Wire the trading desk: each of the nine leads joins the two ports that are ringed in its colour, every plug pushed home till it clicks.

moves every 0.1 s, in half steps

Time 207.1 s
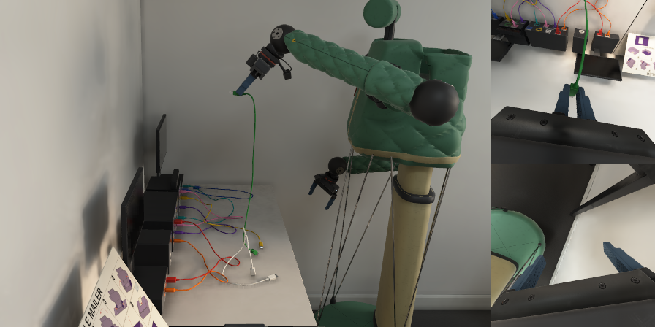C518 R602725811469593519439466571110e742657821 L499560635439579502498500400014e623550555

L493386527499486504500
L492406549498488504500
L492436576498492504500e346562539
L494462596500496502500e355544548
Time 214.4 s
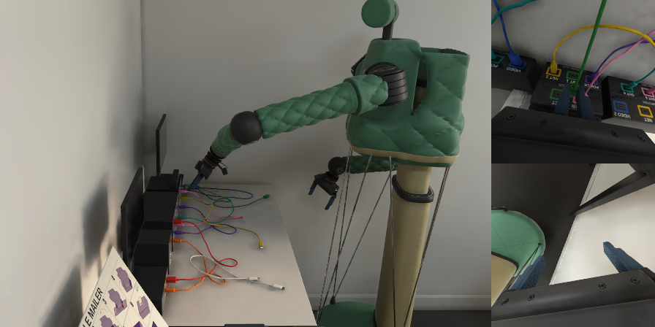C518 R602725811469593518439466571110e742656821 L449694761445583496507500400014e509595653

hold
L502526500
L500558498e506536515
L498574498502502500500e507544521
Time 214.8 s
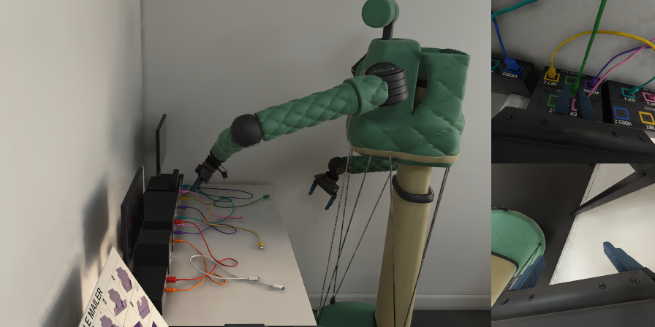C518 R602725811469593518439466571110e742656821 L449701761445583496507500400014e510599655

L494574499e507542523
L484548500
L474520497500500500500
L470502496
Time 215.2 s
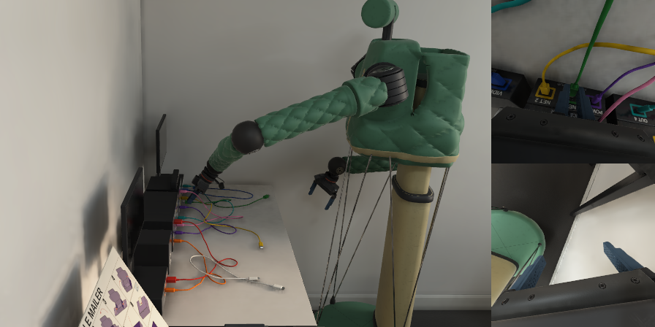C518 R602725811469593518439466571110e742656821 L446712761445583497506500400014e511605658

L480498497
L482496500
L478496499
L478498499
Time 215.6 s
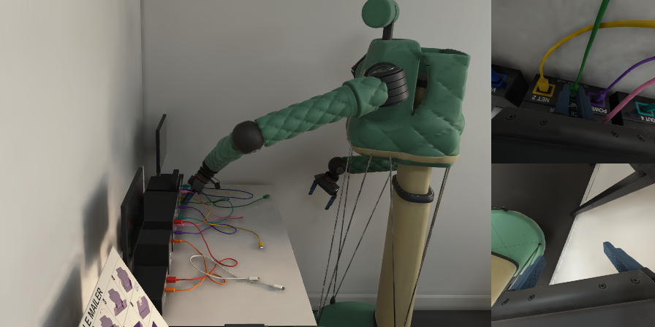C518 R602725811469593518439466571110e742656821 L442712760445584497507500400014e511605659

L476498497e496496514
hold
hold
L494498499
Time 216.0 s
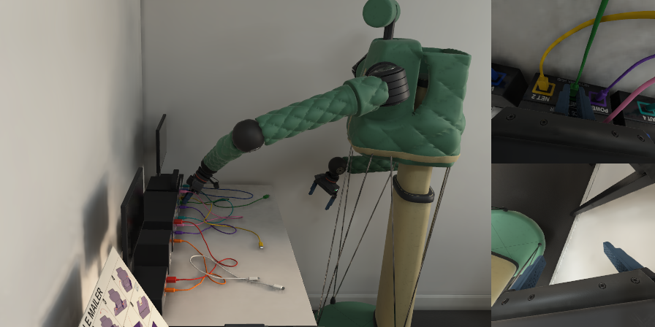C518 R602725811469593518439466571110e742656821 L441712760446584497507500400014e510604660

L502498500
L504498501
hold
hold
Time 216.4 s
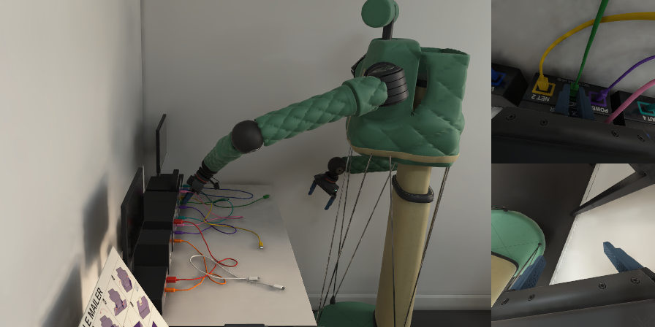C518 R602725811469593518439466571110e742656821 L441712760445583497507500400014e510605660

L504496501500500500510
L504496501500500500509
hold
L502496498
